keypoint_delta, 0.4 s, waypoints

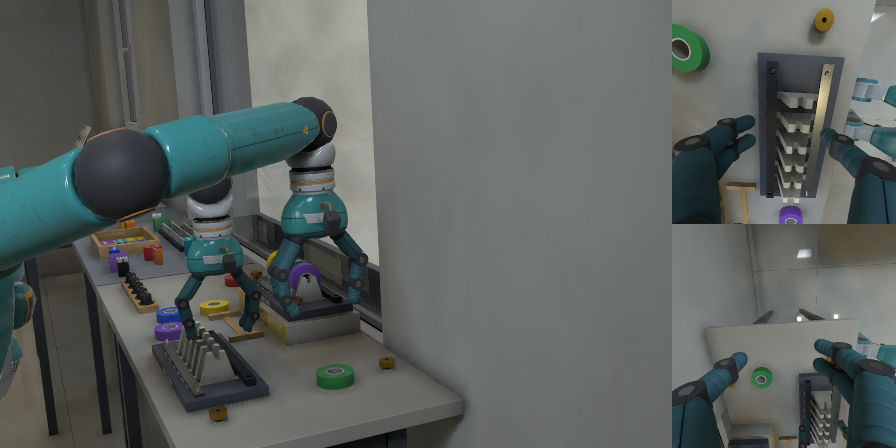R -38 297 1042, 0 100 -1, -93 0 -38, 73, tips 0 -50 146, 12 41 147, -12 40 147. L -207 387 1239, 1 100 1, -92 1 -38, 72, tips 0 49 146, 12 -39 147, -12 -39 147. Base. Camera 487, -1 18 98, 100 6 0

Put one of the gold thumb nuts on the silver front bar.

R500500500475500491524500511t500515500i500487500m500488500 L501506469525500511478499491t500484500i500512500m500512500 B500500500
